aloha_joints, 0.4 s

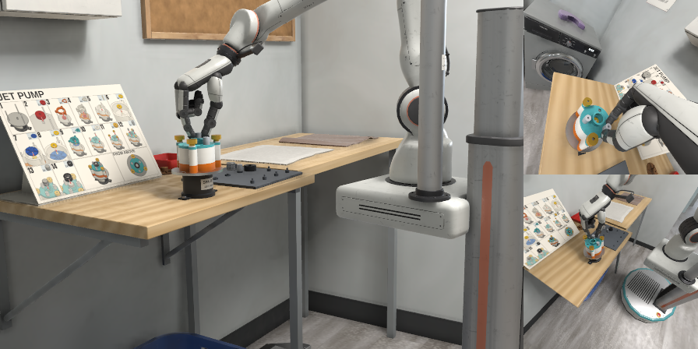R joints -34 0 116 27 39 -67, 454 382 1005, 2 5 -100, 42 91 6, 2, tips 21 50 177, 23 84 178, 9 62 97, -14 58 87, -30 57 79. Torso joints 462. Base. Camera -777 1357 1174, 71 -68 -18, -70 -72 -2
[-0.595, -0.001, 2.032, 0.477, 0.676, -1.171, 0.01, 0.021, 0.050, 0.177, 0.023, 0.084, 0.178, 0.009, 0.062, 0.097, -0.014, 0.058, 0.087, -0.030, 0.057, 0.079, 0.462, 0.000, 0.000, 0.000]

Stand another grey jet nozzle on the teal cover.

[-0.595, 0.000, 2.033, 0.479, 0.674, -1.172, 0.06, 0.021, 0.045, 0.177, 0.022, 0.088, 0.178, 0.009, 0.062, 0.099, -0.014, 0.058, 0.088, -0.030, 0.056, 0.079, 0.462, 0.000, 0.000, 0.000]
